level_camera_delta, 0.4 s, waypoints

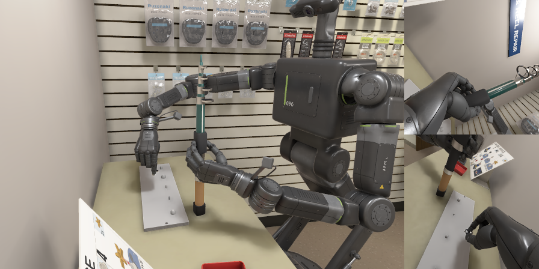R -161 393 804, 4 100 0, 3 0 -100, 0, tips 15 38 124, 16 58 126, 7 43 68, -10 41 61, -21 40 56. L -2 255 678, -41 -40 82, 89 1 45, 28, tips 15 -22 125, 22 -64 126, 4 -65 126, -12 -64 122, -28 -60 109. Base. Camera 1285, 1 31 95, 100 -2 0

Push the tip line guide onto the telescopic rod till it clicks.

R479408453500519501500t501507498i500494498m500500500r499501499l500500499 L500501499500500500485t500478495i499513496m499505499r500503499l500502500 B500500500
